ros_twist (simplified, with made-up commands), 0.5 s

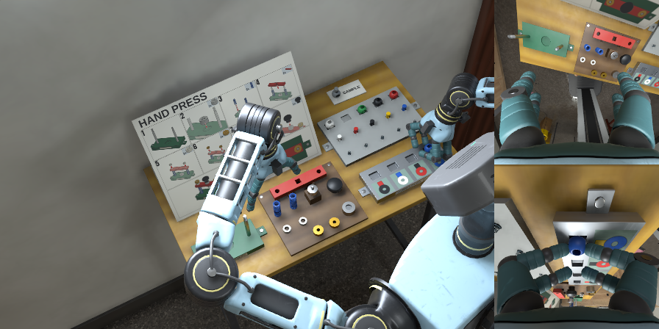R 379 -303 10, 11 36 -93, -97 24 -2, 15, tips 19 -15 109, 19 16 108, -19 14 108, -19 -14 108. L 466 120 244, 0 0 -100, 0 -100 0, 112, tips 19 66 131, 19 -66 131, -19 -66 131, -19 66 131. Base. Camera -139 514 1458, 47 -27 -84, -64 -77 -11

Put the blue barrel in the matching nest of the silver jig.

right_twist: {linear: {x: -0.001, y: 0.001, z: 0.003}, angular: {x: 0.00, y: 0.00, z: 0.00}}
right_gripper: {position: 0.022}
right_thumb: {thumb_x: 0.000, thumb_y: -0.013, thumb_z: 0.001}
right_index: {index_x: 0.000, index_y: 0.012, index_z: 0.001}
right_middle: {middle_x: 0.000, middle_y: 0.009, middle_z: 0.000}
right_ring: {ring_x: 0.000, ring_y: -0.009, ring_z: 0.000}
left_twist: {linear: {x: 0.000, y: 0.000, z: 0.000}, angular: {x: 0.00, y: 0.00, z: 0.00}}
left_gripper: {position: 0.112}
left_thumb: {thumb_x: 0.000, thumb_y: 0.000, thumb_z: 0.000}
left_index: {index_x: 0.000, index_y: 0.000, index_z: 0.000}
left_middle: {middle_x: 0.000, middle_y: 0.000, middle_z: 0.000}
left_ring: {ring_x: 0.000, ring_y: 0.000, ring_z: 0.000}
cmd_vel: {linear: {x: 0.000, y: 0.000}, angular: {z: 0.000}}
